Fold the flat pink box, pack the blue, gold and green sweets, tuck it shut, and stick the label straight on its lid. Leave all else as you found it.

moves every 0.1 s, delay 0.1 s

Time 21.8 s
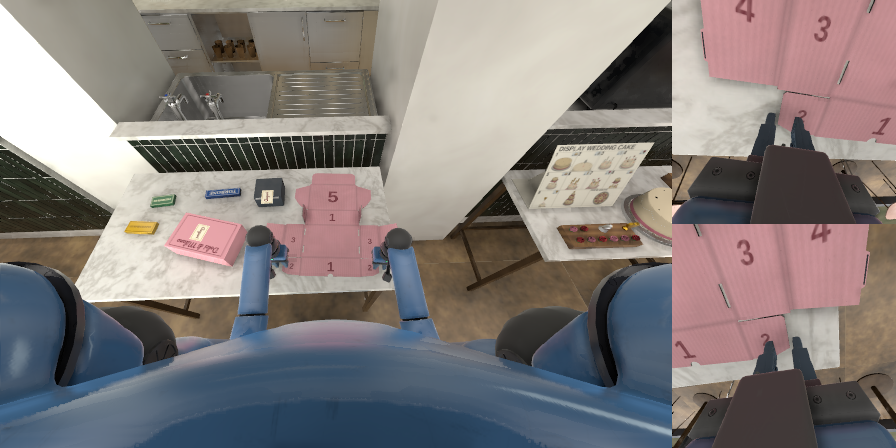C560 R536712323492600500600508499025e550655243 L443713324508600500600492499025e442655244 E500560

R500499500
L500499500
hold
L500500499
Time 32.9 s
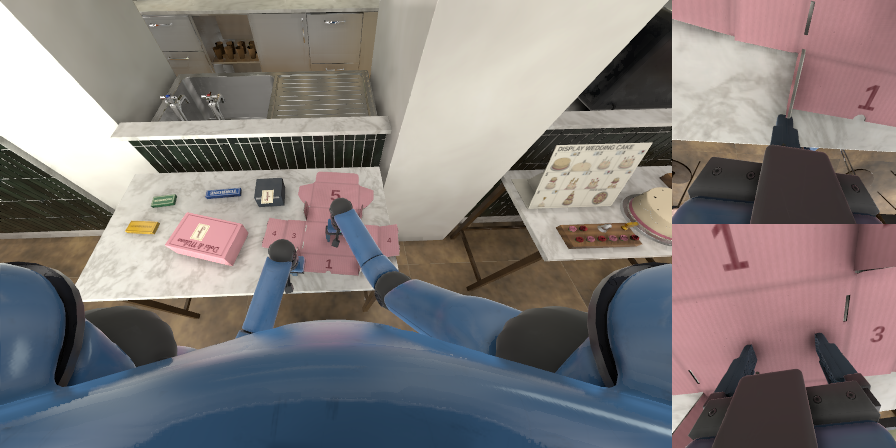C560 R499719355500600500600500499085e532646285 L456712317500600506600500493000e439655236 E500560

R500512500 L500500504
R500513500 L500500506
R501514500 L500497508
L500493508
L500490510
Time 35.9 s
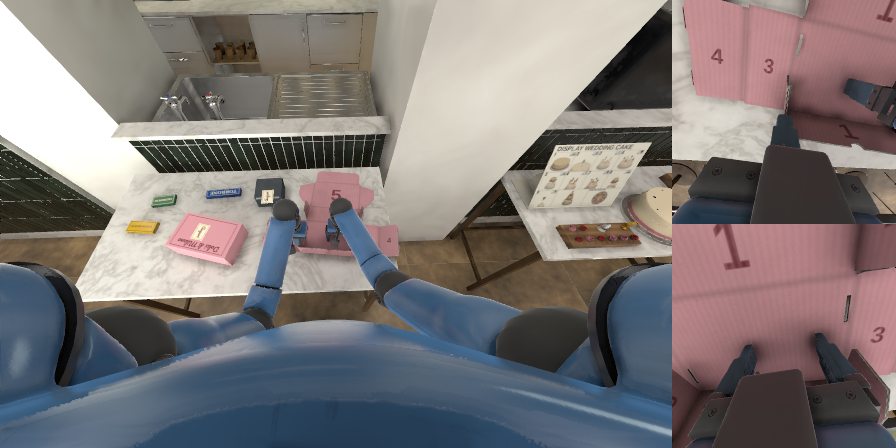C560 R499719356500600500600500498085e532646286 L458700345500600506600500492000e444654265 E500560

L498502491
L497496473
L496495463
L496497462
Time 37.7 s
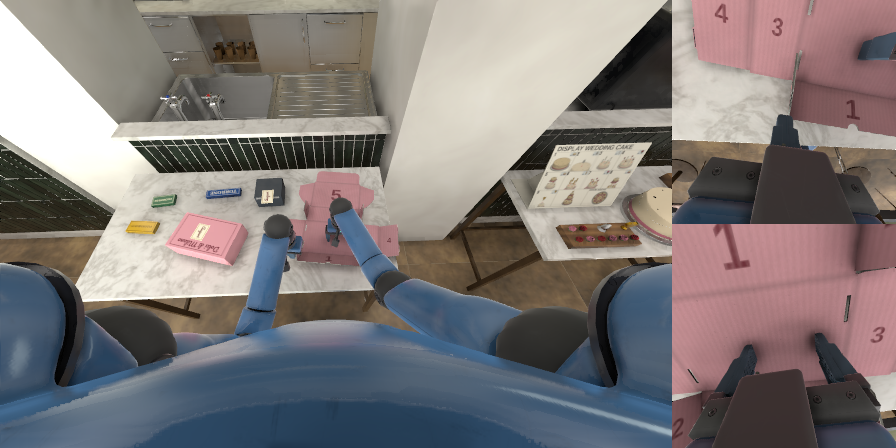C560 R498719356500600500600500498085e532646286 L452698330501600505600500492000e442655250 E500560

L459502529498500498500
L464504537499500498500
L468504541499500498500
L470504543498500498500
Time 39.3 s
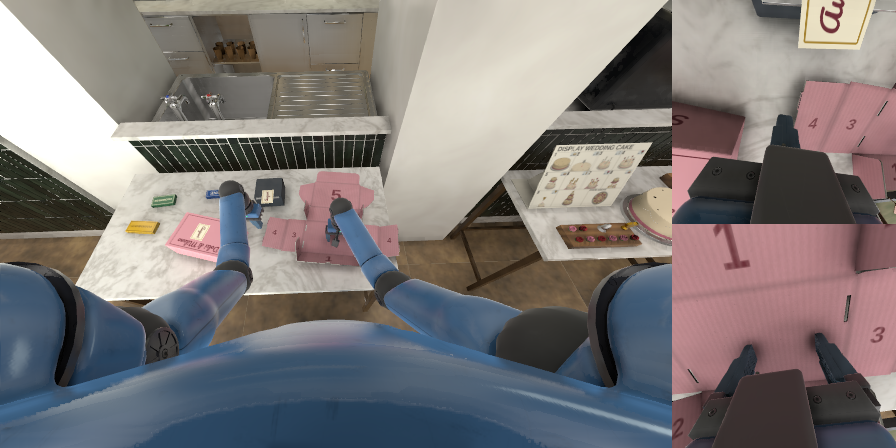C560 R499719356500600500600500498085e532646286 L414710366512599500599488492000e429643291 E500560

L508521502499500501500
L510505502
L510491502500500497500
L510484501500500493512
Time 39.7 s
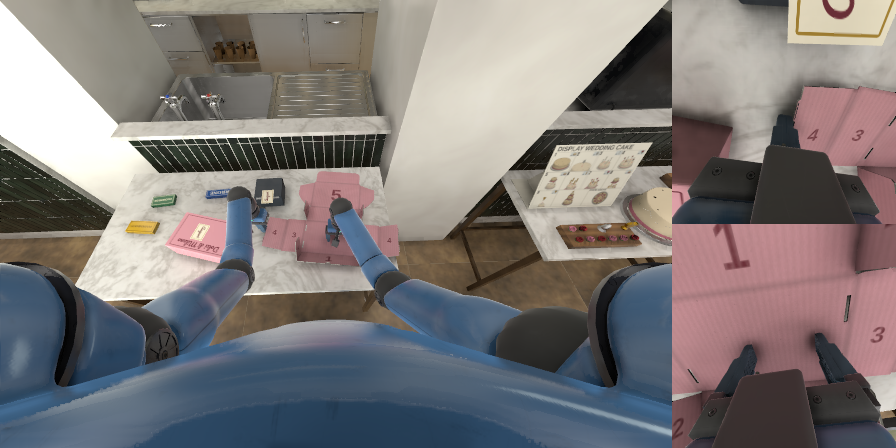C560 R499719356500600500600500498085e532646285 L418718366510599499599490492000e431643291 E500560

L510484501499500492500
L510488501499500493535
L513494501499500493500
L518500500498500491540
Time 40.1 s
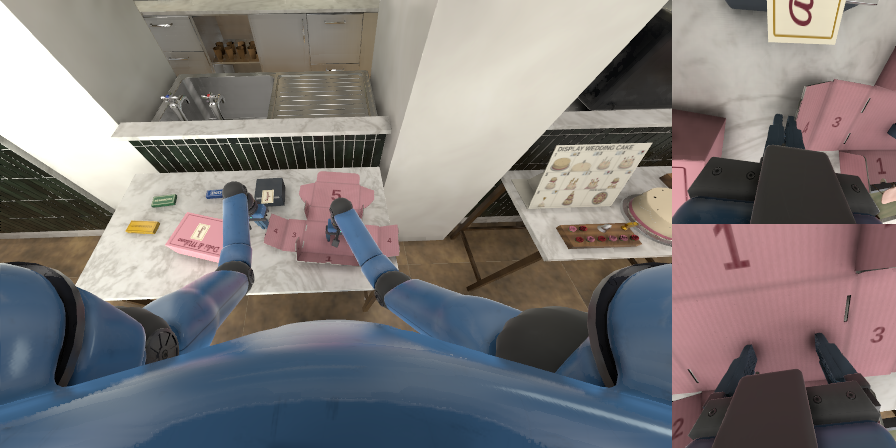C560 R499719356500600500600500498085e532646286 L421710366520598500598480492014e430644291 E500560

L519498500498500489526
L520493500498500488500
L526486500499500488500
L532481499499501490500
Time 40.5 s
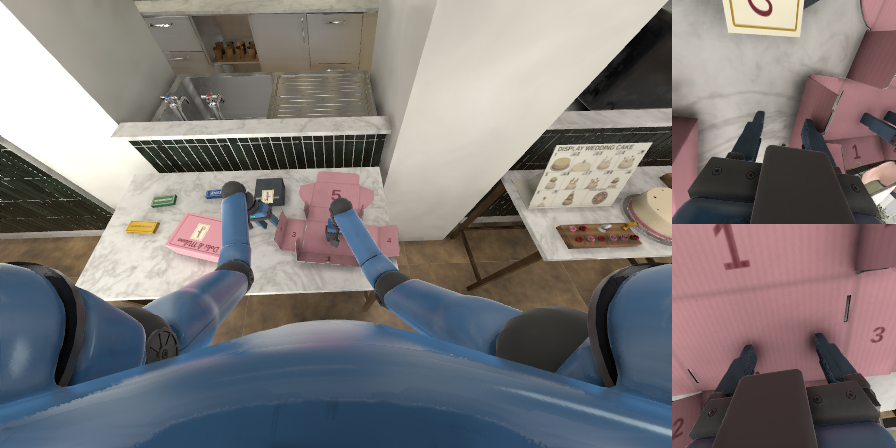C560 R499719356500600500600500498085e532646285 L429707365535594498593465493054e430644291 E500560

L537483499499501493500
L540488499499500495500
L542495498499500497500
L541501498
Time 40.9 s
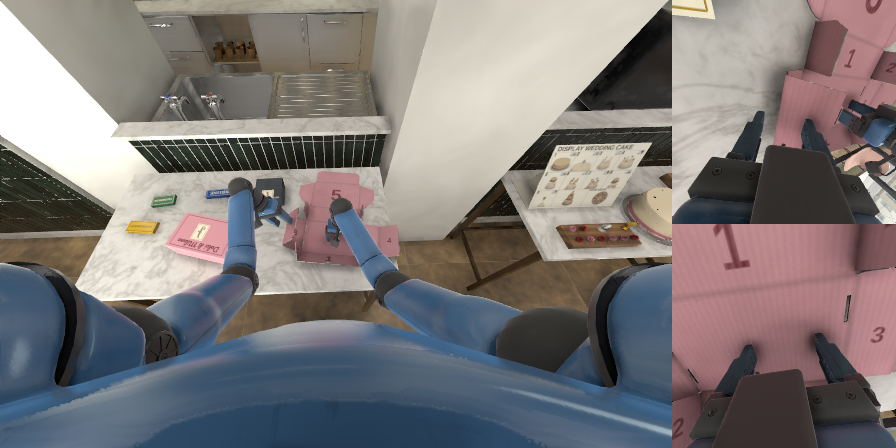C560 R499719356500600500600500498085e532646286 L445699364546589497589454493055e434645288 E500560

L540504499
L538506499
L533507500
L527508500
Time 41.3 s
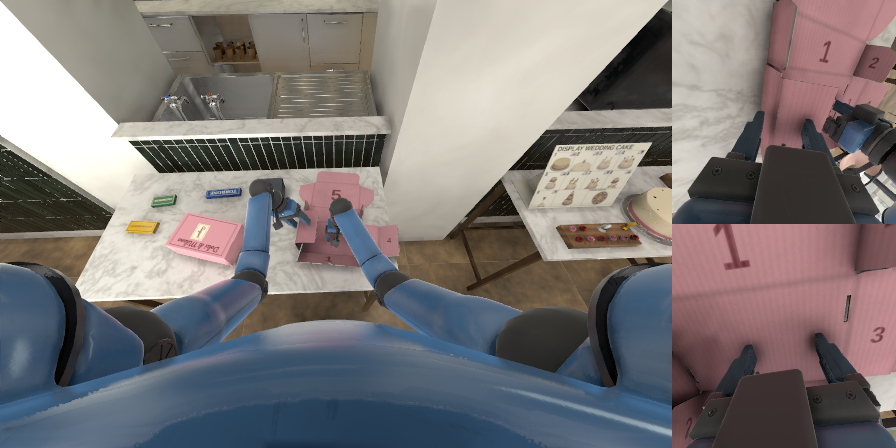C560 R499719356500600500600500498085e532646286 L463699363546589497588454493055e440647286 E500560

L515506501
L501502502
L480497504500500503500
L459491506500500507500
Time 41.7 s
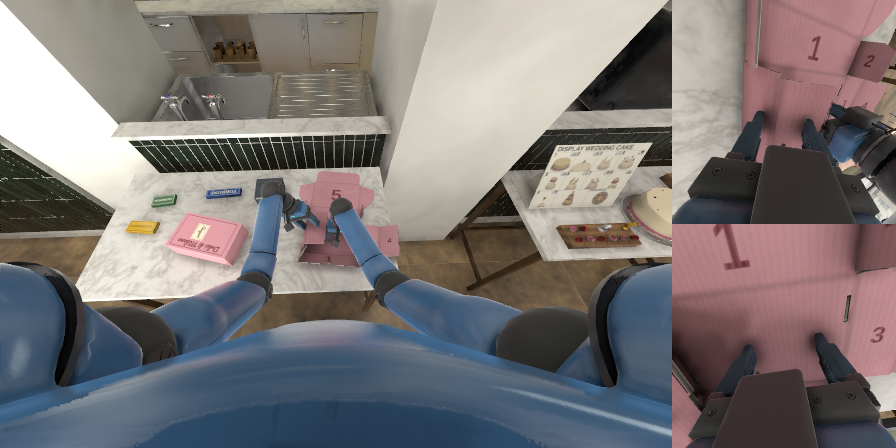C560 R499719356500600500600500498085e532646286 L470701362546589497588454493055e442647285 E500560

L448490508501500510500
L445492508501500511500
L447494508501500512500
L451494507501500514500
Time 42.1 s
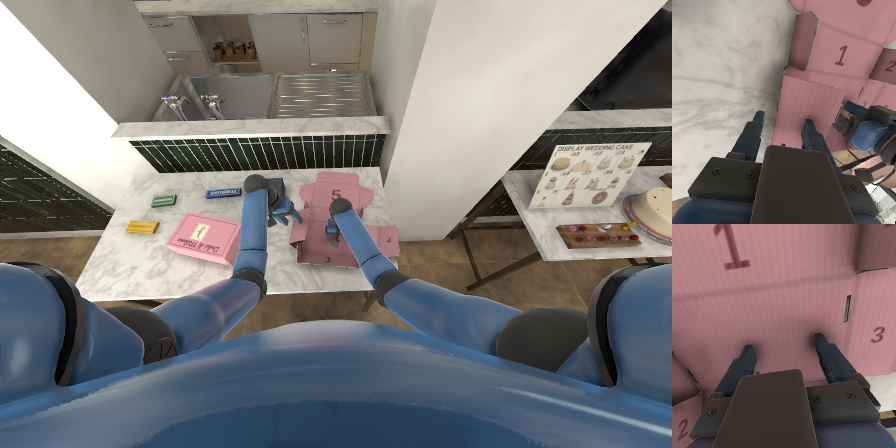C560 R499719356500600500600500498085e532646286 L450696364534594498594466492055e438647286 E500560

L458492506501499515500
L465490506501499514500
L479493505500500508500
hold
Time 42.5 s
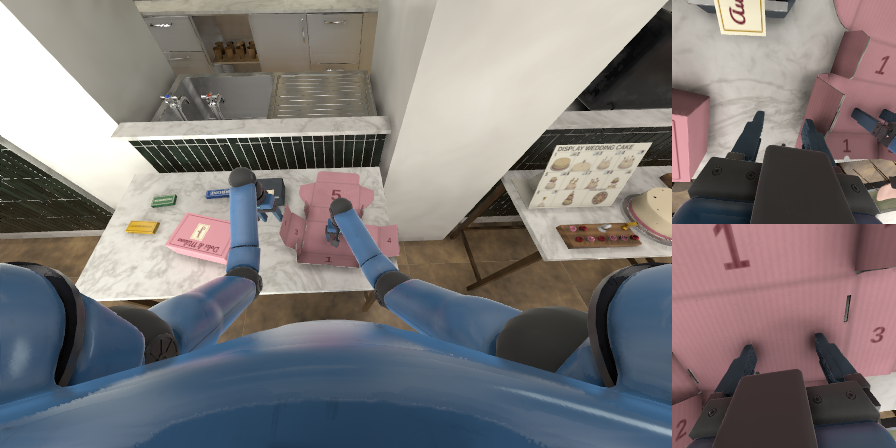C560 R499719356500600500600500498085e532646286 L431692365515599500599485492055e435646288 E500560

hold
hold
R501493499 L504482502502500501500
R501471499499500500460 L511464502504500502500
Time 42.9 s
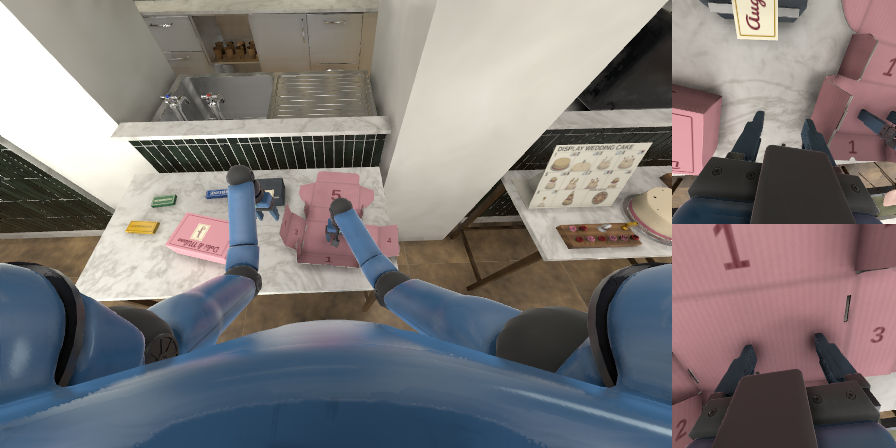C560 R499719356500600500600500498085e532646286 L429691365513599500599487492055e435645288 E500560

R501453501500500500460 L525466499506500502500
R505451499500500500460 L538478495508500502500
R518458498500500501460 L545489492
R531468498500500501460 L547497492501500500530
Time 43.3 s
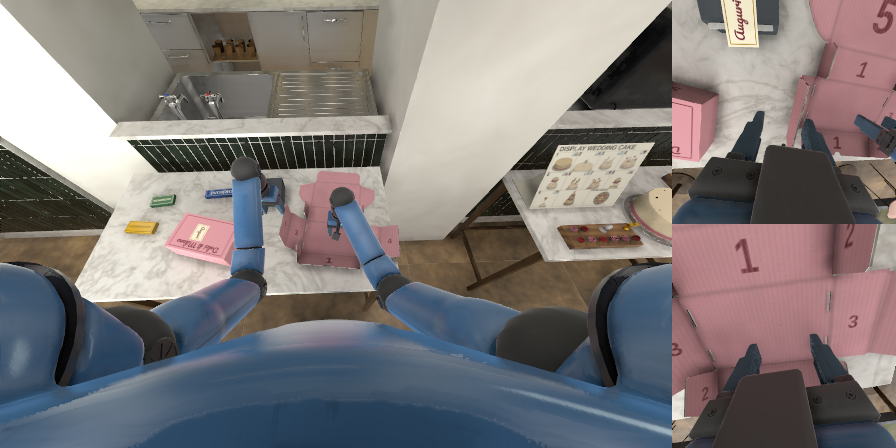C560 R500702354500600499600500498064e533647282 L440678363509599509599491491055e439647283 E500560

R541484499500501502460 L548501493498500501500
R547497500500501503460 L548502494497500501500
R550503500500501503460 L548502494
R549504499500502503500 L546504492498500501500
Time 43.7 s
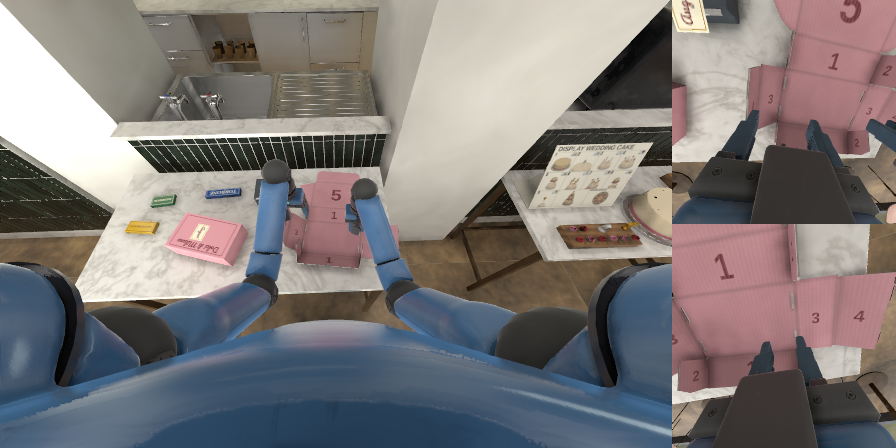C560 R517694354496600500600504498027e540649279 L461677361508599508599493492076e447648282 E500560

R549504498500502503500 L540515491496500502500
R549504498500501503500 L532528493494500503500
R548504499501501503500 L518539497495500503500
R548505499501501503500 L507545499
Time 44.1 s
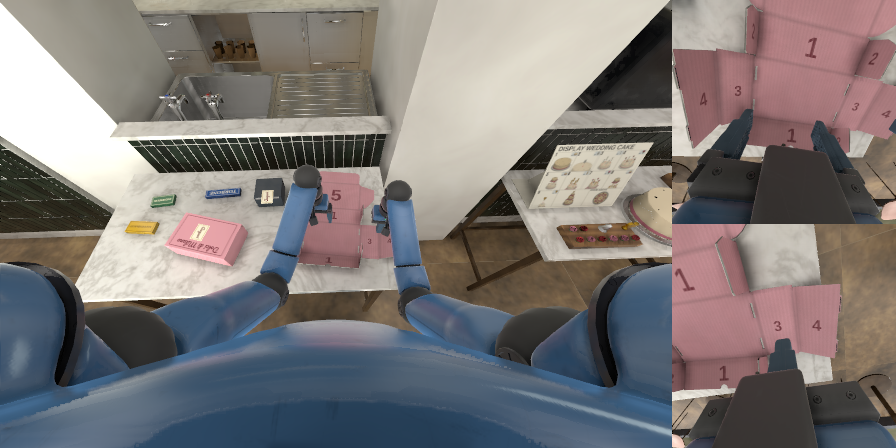C560 R539695354491600500599509495000e548651276 L479684358504600502600496492085e453647284 E500560

R547509499500502503500 L501548500500500501500
R542516499500502503500 L499548500501500501500
R530529499500501503500 L499548500501500501500
R517537499500501503500 L499544500501500501500
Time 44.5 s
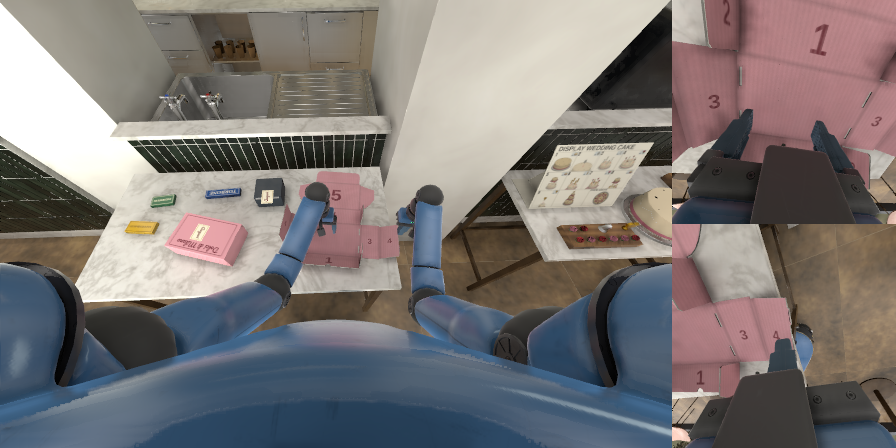C560 R559700354485599501599515493000e554651275 L481705357501600500600499492085e454647282 E500560

R508526499 L499527500501500501500
hold
hold
hold
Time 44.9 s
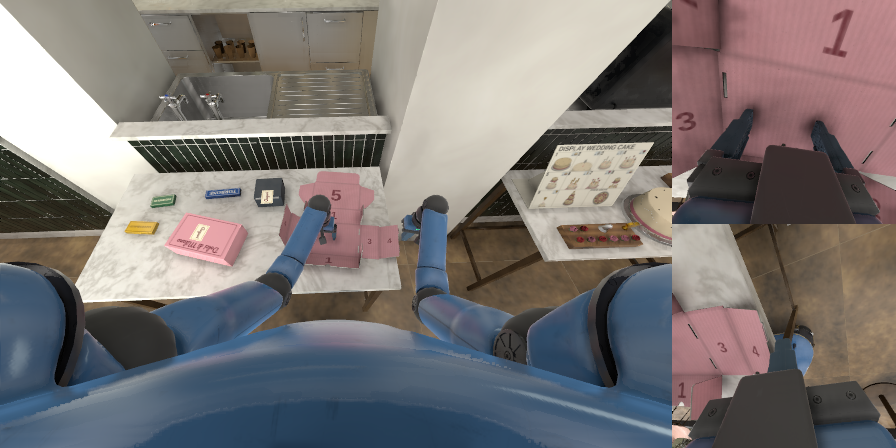C560 R564711353482598501598518492000e556651275 L481718357500600500600500492085e454647282 E500560

hold
R500500500 L500500500
L500500499
L501499498
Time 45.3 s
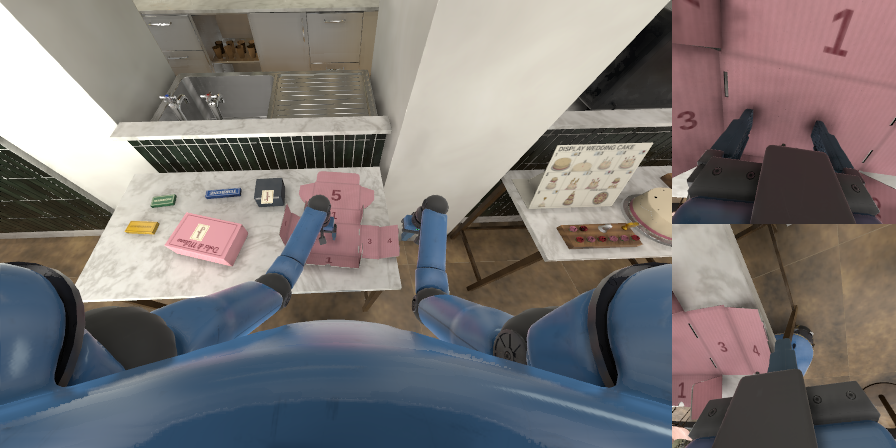C560 R564710353483598501598517492000e556651275 L481718357500600501600500492085e454647283 E500560

L501498498
hold
hold
hold
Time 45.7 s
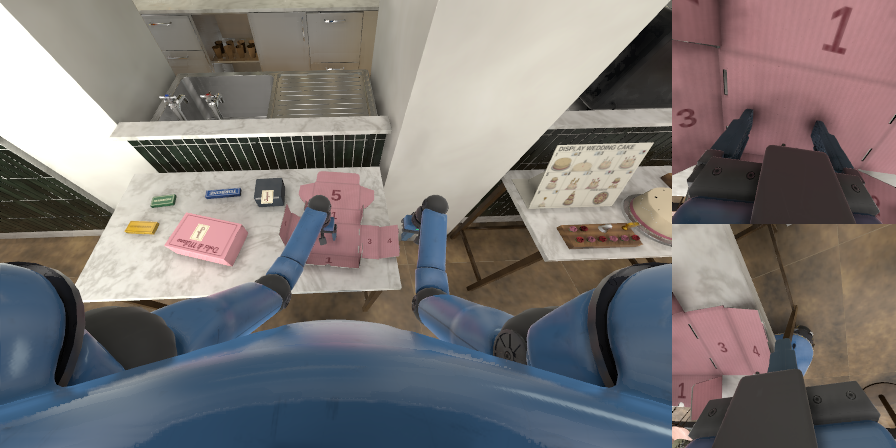C560 R564710353483598501598517492000e556651275 L481717357500600501600500492085e454647282 E500560

R497509500 L499505500
R494516500 L499510500
R491511500 L500511500
R490501501500500500512 L500513500
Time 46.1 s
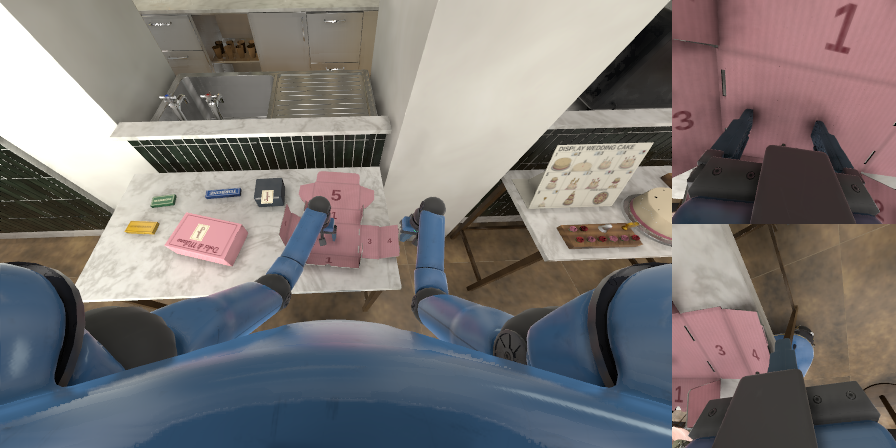C560 R563714354483598501598517492000e556651275 L481719357500600500600500492085e454647282 E500560

R490491502500500502500 L500514500
R490486504500500504535
R487491504500500507500
R484497504501500509540
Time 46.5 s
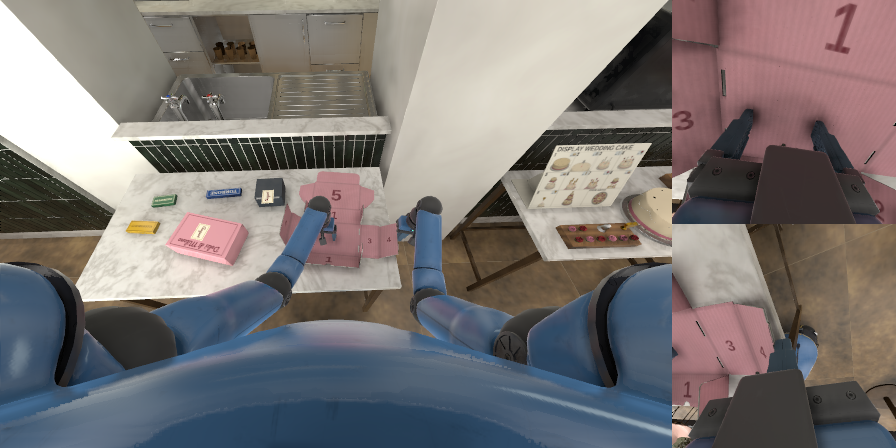C560 R559711355480598502598520492005e555651276 L481719358500600501600500492085e455647285 E500560

R482497504501500511535
R479492504501500512500
R474485505500500512500
R468481506500500510500
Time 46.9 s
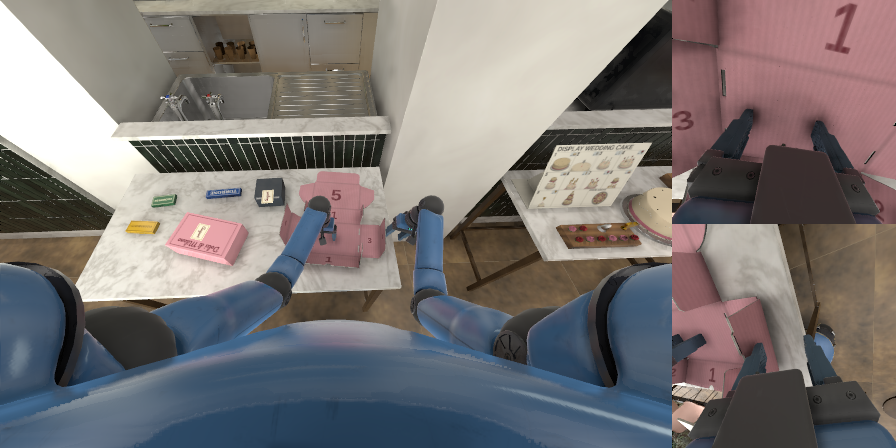C560 R551707355465594503593535493055e555651276 L481719358500600501600500492085e455647285 E500560

R464483506500500507500
R460488507500500505500
R458495507500500503500
R458500507
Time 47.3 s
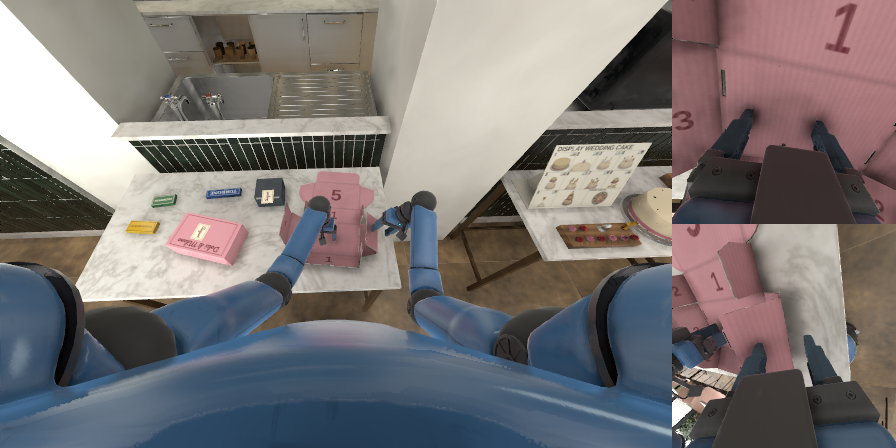C560 R535700356454589504589546493055e553651276 L481719358500600501600500492085e455647285 E500560

R460503506
R463505506
R467507506
R473507505
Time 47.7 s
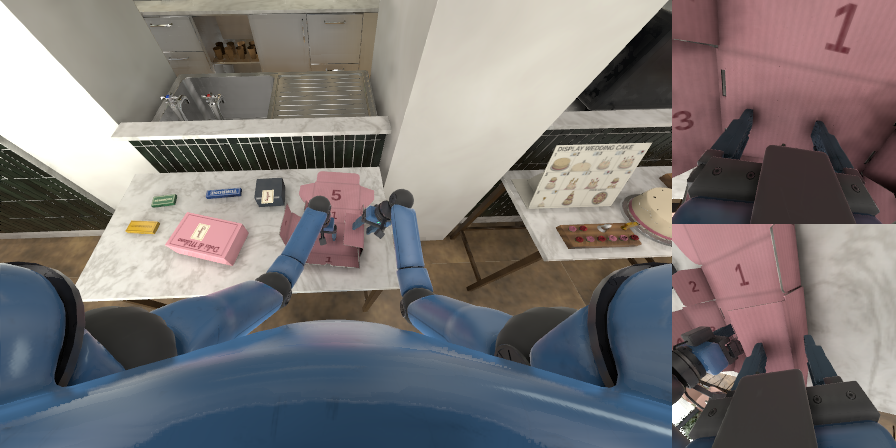C560 R517700358453588504588547493055e548651277 L481719358500600500600500492085e455647285 E500560

R485506504
R499502503
R520496501500500497500 L500514500
R541491499499500493500
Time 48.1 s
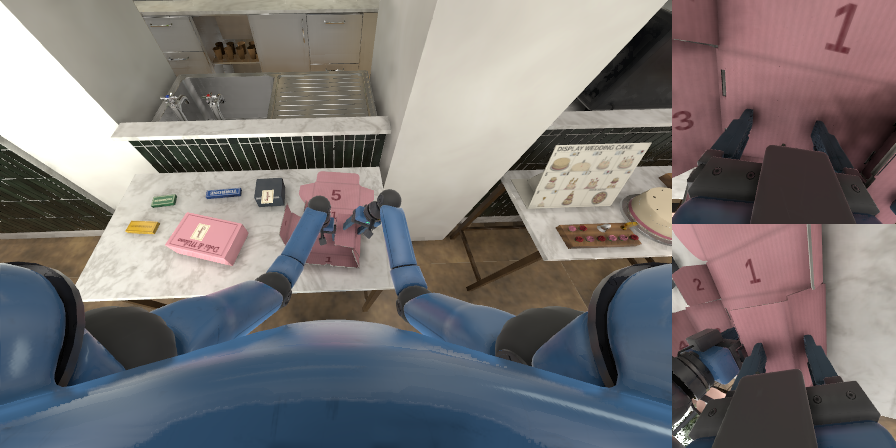C560 R510701359454589504588547493056e546651278 L481719358500600500600500492085e455647285 E500560

R552491498498500490500
R555493498498500488500
R553494498499500487500
R548494499499500486500
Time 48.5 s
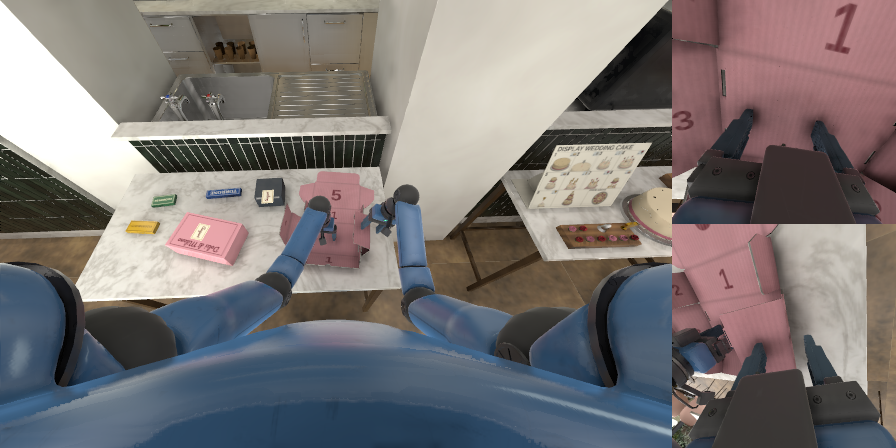C560 R530696357466594503594534492055e550651277 L481719358500600501600500492085e455647285 E500560

R542492499498500486500
R535490500498500487500
R521494501499500491500
R508499502
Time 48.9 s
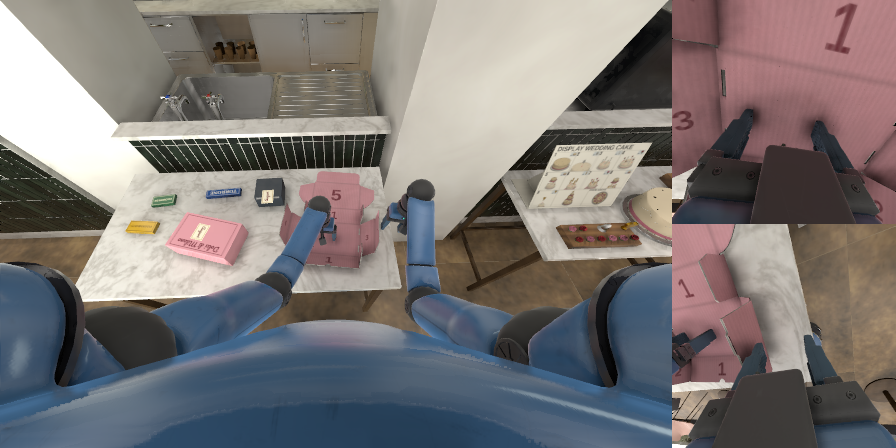C560 R549692355485599502599515492055e552651277 L481719358500600500600500492085e455647284 E500560

R502501502499500499500
hold
R500500505499497500539
R501489516500484499500 L500515500
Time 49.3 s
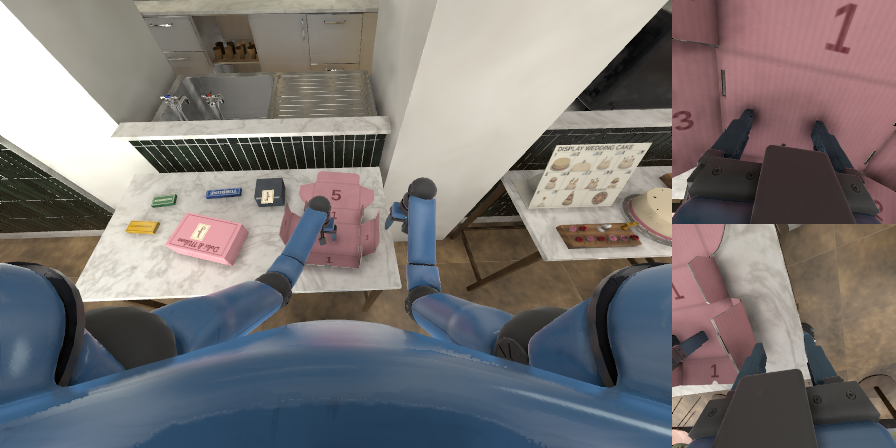C560 R551691355488599501599512492055e552651277 L481719358500600500600500492085e455647284 E500560

R501478527502471498500 L500516500
R494477532502465498500 L500517500
R485482533501464497500
R475492530501464497500
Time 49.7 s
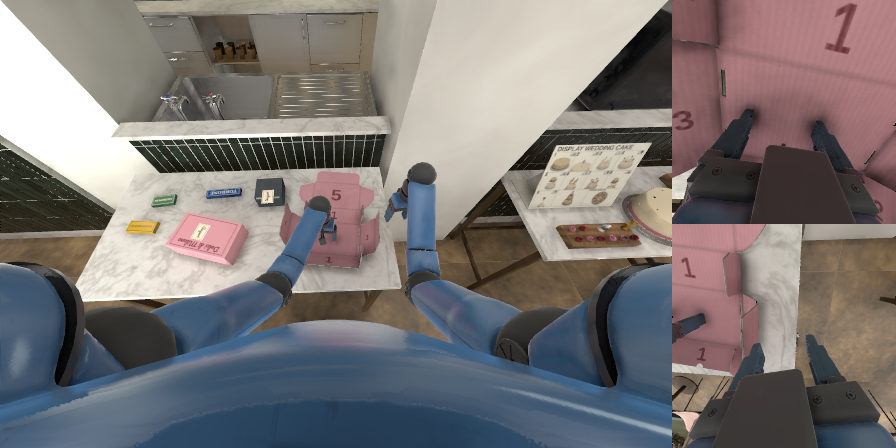C560 R550683364490600499595510530068e552646289 L481719359500600501600500492085e455647285 E500560

R468500527502464498500
R465504525502464498500
R465506524502464498500
R466511523502464498500
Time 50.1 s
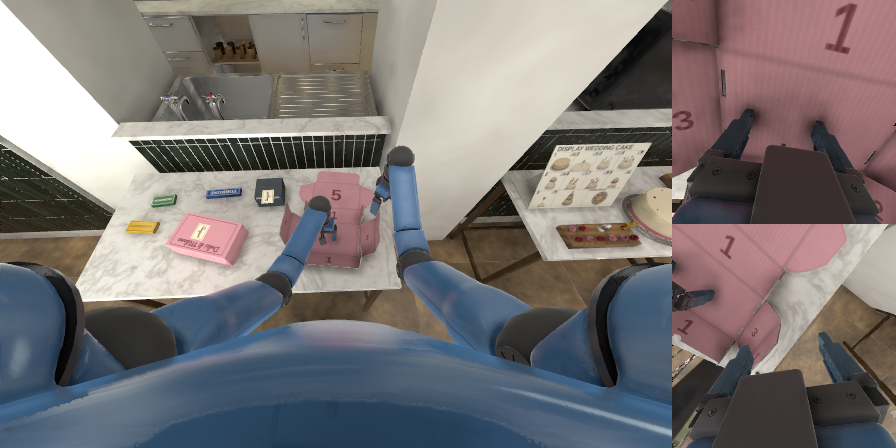C560 R536681375495600498565505576094e546640299 L481719358500600501600500492085e455647285 E500560

R469517521502465498500
R480528515502471498500
R491538509501478498500
R497543506501488499500
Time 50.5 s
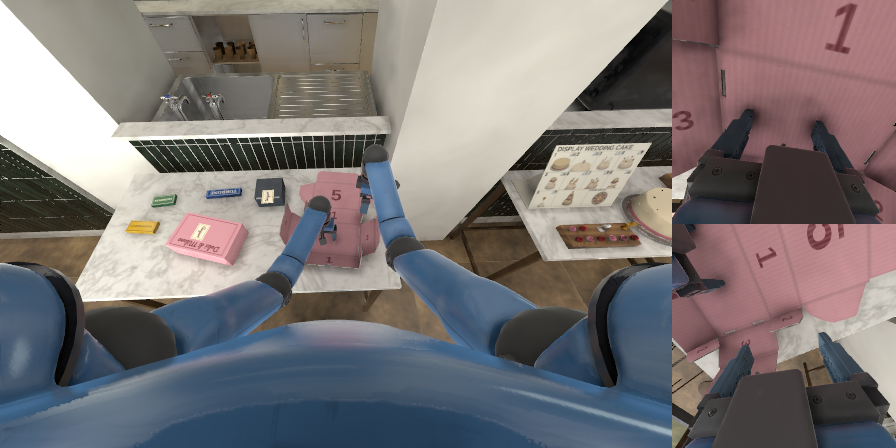C560 R524688382499600499519501598094e539635305 L481719358500600500600500492085e455647285 E500560

R499544504
R501545503500500501500
R501541503
R501525503
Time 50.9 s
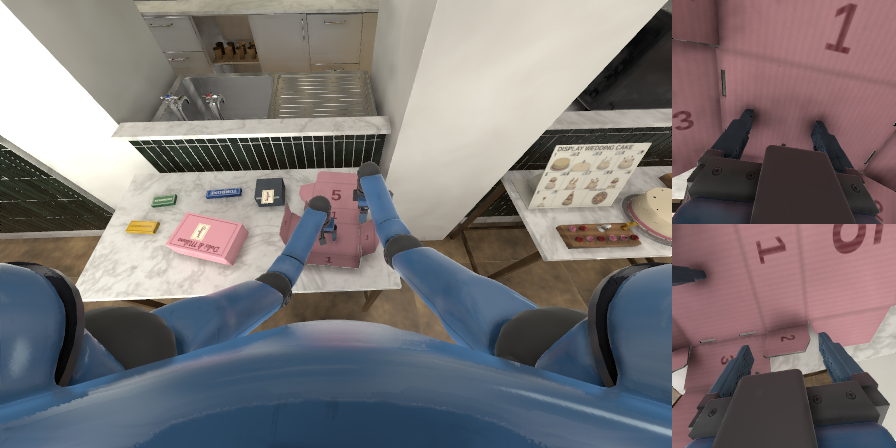C560 R523707383500600500508500600094e538633307 L481719358500600501600500492085e455647285 E500560

R500509503500500500500
hold
hold
hold
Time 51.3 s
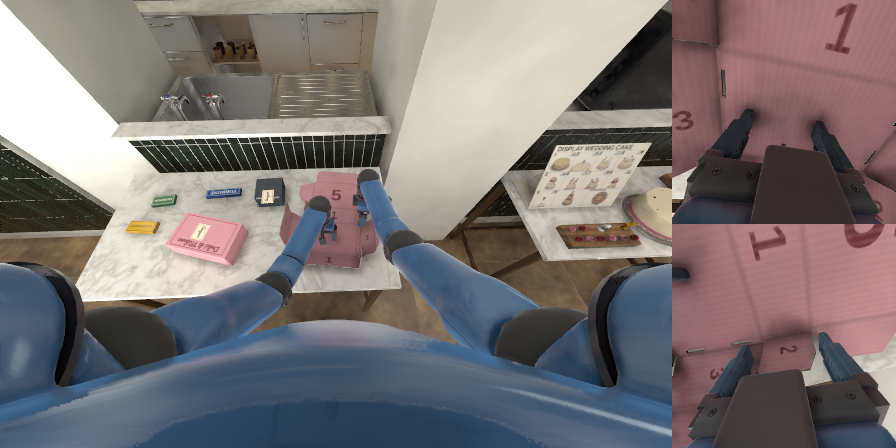C560 R523713383500600500508500600094e538632308 L481719358500600501600500492085e455647285 E500560

hold
R500504504
R500505505
R500504505
hold
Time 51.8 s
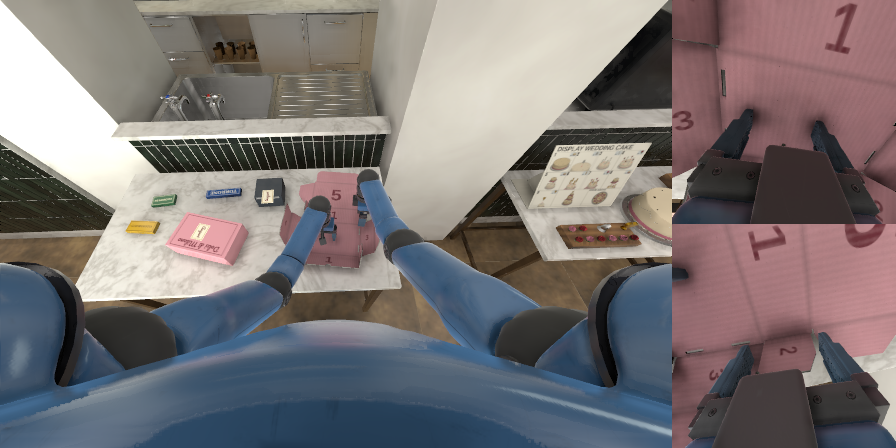C560 R523713383500600500508500600094e538632309 L481719358500600501600500492085e455647285 E500560

hold
hold
R500502500
R500503496
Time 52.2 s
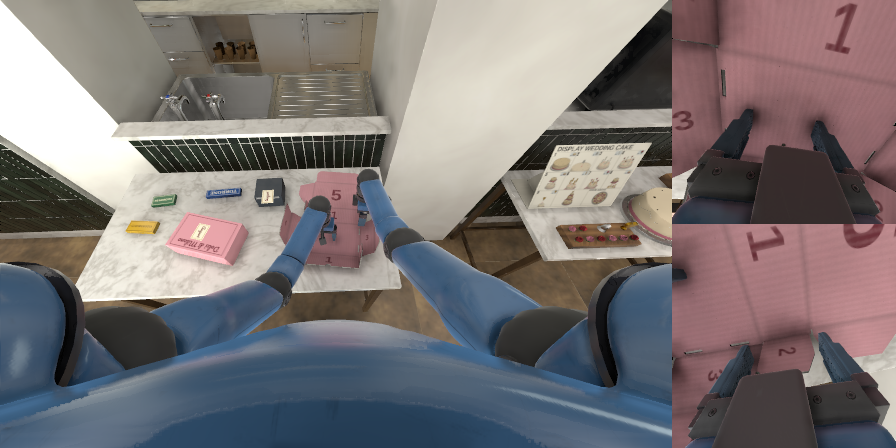C560 R523713383500600500508500600094e537631309 L481719358500600500600500492085e455647285 E500560

R500503496
R500502498
R500498499
R500495496
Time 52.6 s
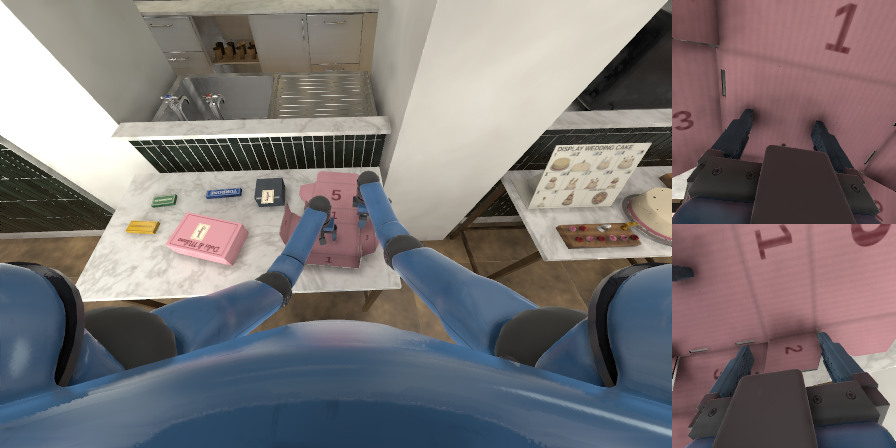C560 R522713381500600501508499600094e538634306 L481719358500600500600500492085e455647285 E500560

R500493494
R499492492
R499492489
R499492486498500500500
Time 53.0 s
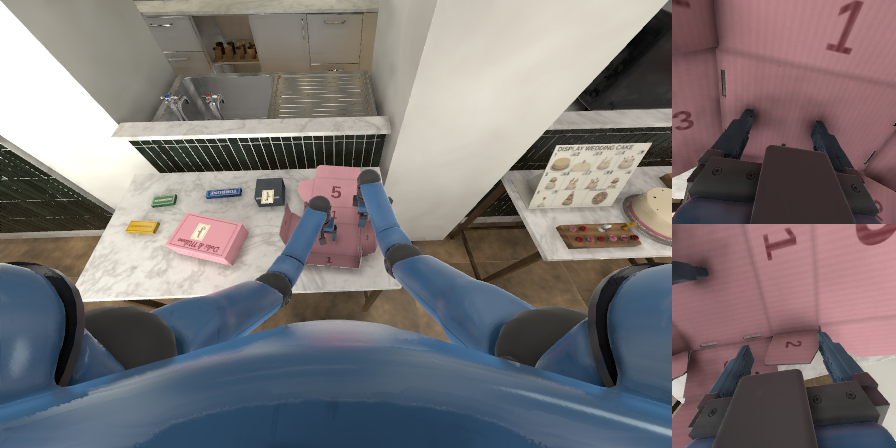C560 R522707379500600502508498600094e538638301 L481719358500600500600500492085e455647285 E500560

R499494482500500500500
R499496479502500499487
R498499477503500499500
R497502478504500499466
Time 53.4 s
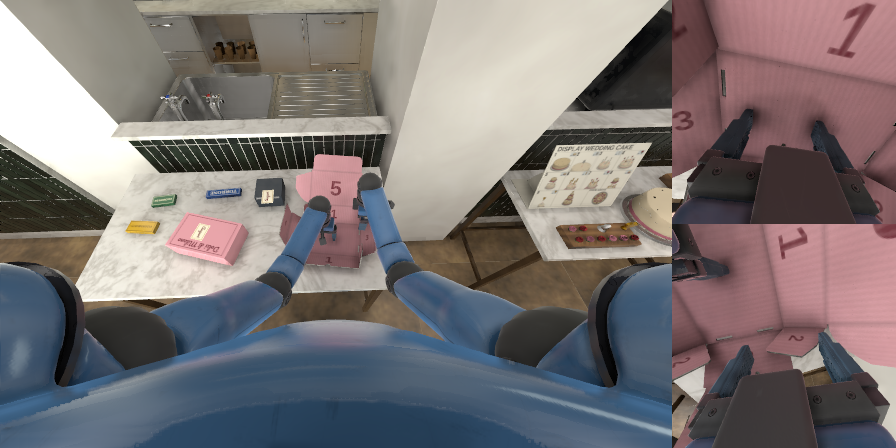C560 R522702372501600509508491599094e540644292 L481719358500600500600500492085e455647285 E500560

R497505481504500500500
R497508485504500500460
R498512487503500499460
R499514490502500499460
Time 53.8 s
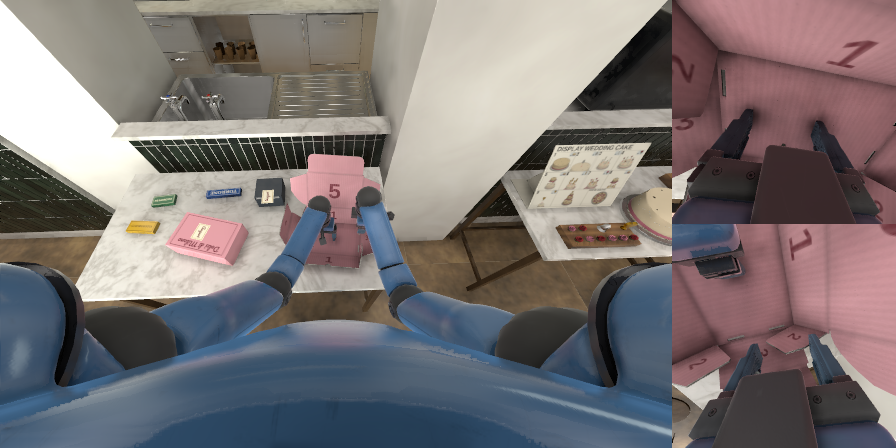C560 R520700365501598521508479597061e541650279 L481719359500600501600500492085e455647285 E500560

R500514496500500500470
hold
R500509504
R500509504498499500500
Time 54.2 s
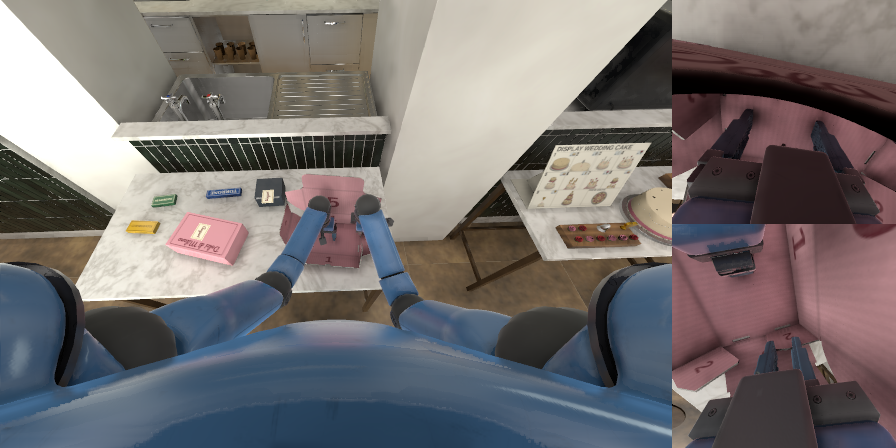C560 R520702362502597524508476597023e542652274 L481719359500600501600500492085e455646286 E500560

R501509504
hold
L500514499499500500479
L500497500
L500478500500502500500
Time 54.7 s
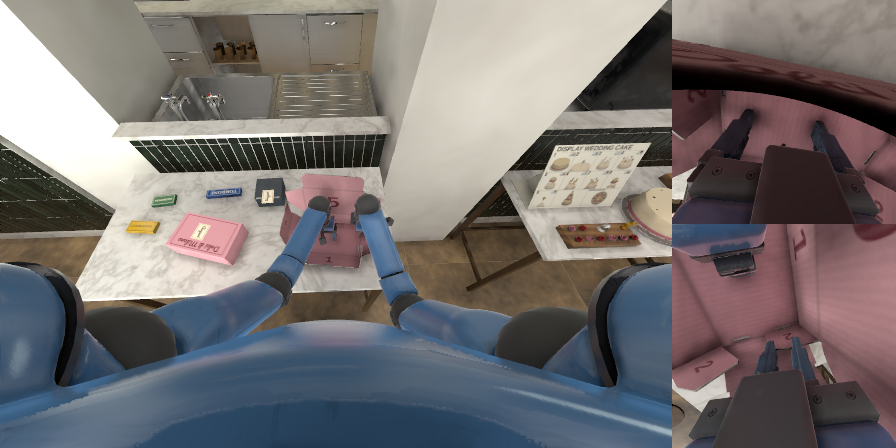C560 R520702362502597524507476597023e542652274 L481719359500600501600500492085e455646285 E500560

L501461502501514500500
L500456500501527501500
L498456499501532502500
L494460497501534502500
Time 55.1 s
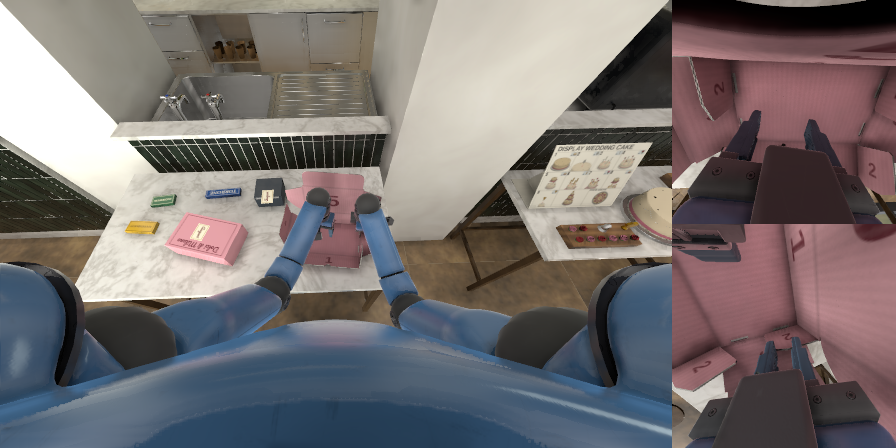C560 R520701362502597524507476597023e542652273 L481704357500600502596501471064e454648281 E500560

L485470488501534502500
L476481479501534502500
L471492473501534502500
L469499471501534502500
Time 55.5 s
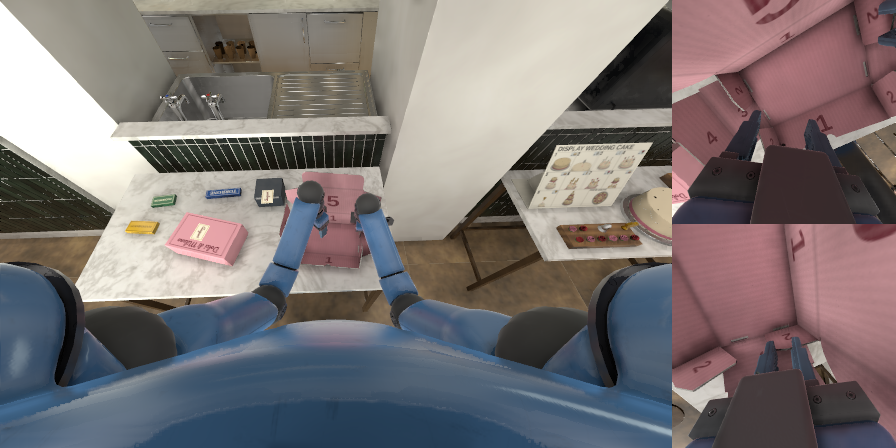C560 R520701362502597524507476597023e542652272 L474690351499600505569505428064e451651275 E500560

L469505471501535502500
L471510473501534502500
L478523480501534502500
L487532491501532502500
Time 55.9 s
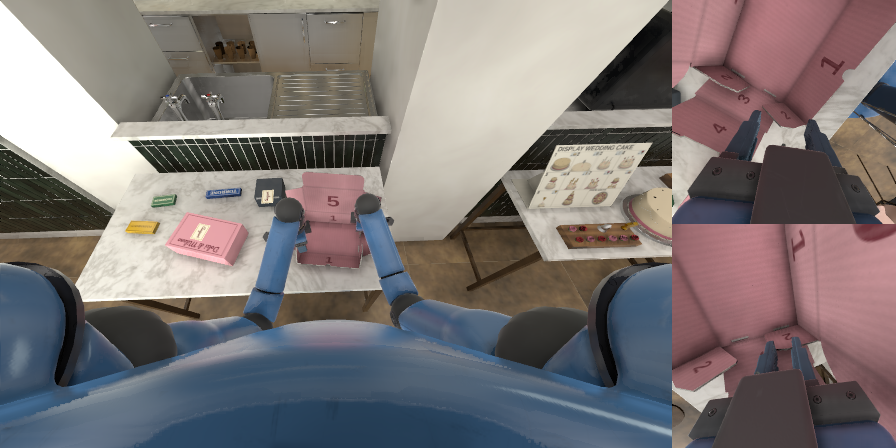C560 R520701362502597524507476597023e542652273 L461691338500600508523508403064e444655259 E500560

L496522511500519502500
L501506528500506501500
L504498532
L505497528
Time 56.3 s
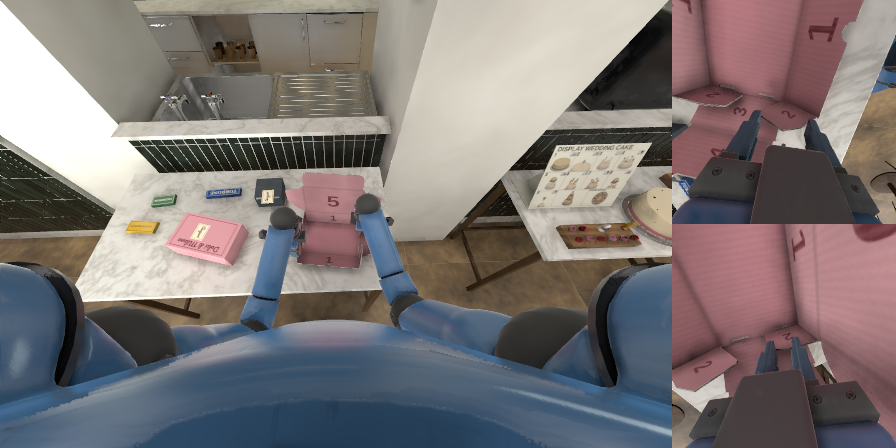C560 R520701362502597524507476597023e542652273 L458699340501600509492509401064e444655258 E500560

L505499527
L504503526
L504508526
L503512524500500500500
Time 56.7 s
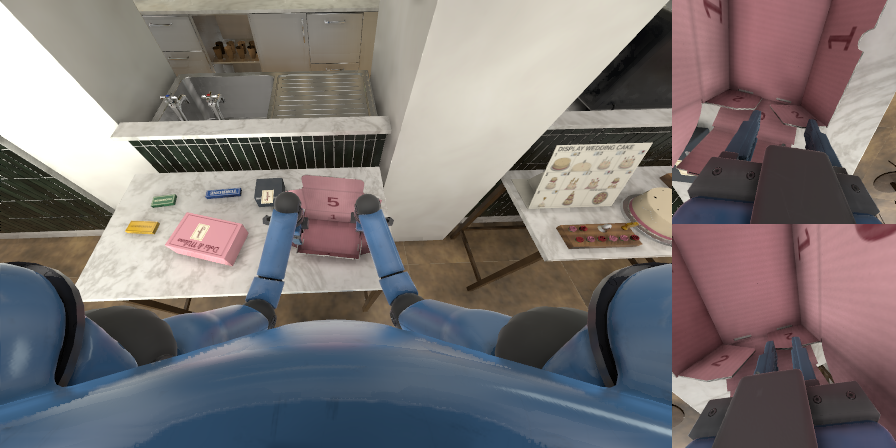C560 R520702362502597524507476597024e542652273 L460697352501600509492509401064e446653270 E500560

L501516515496500500500
L500517504492499501500
L499515498493499501500
hold
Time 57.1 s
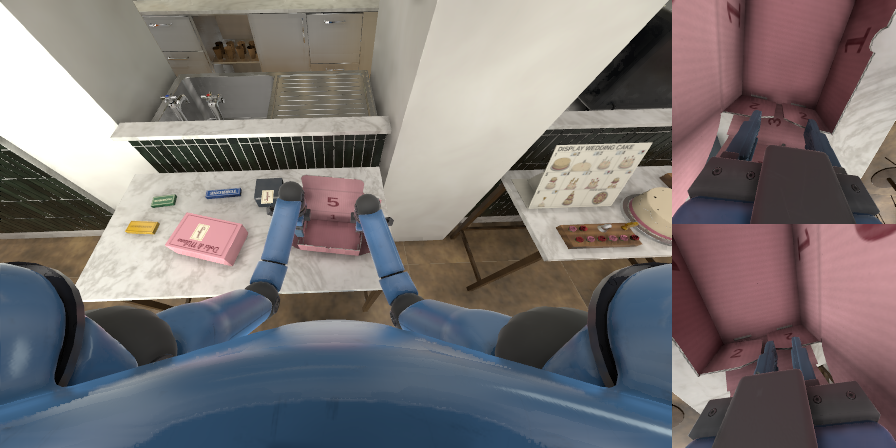C560 R519702362501597524507476597023e542652273 L460700359500600503492503400063e447649280 E500560

L499512496
hold
L499512497
L499512499500501500500
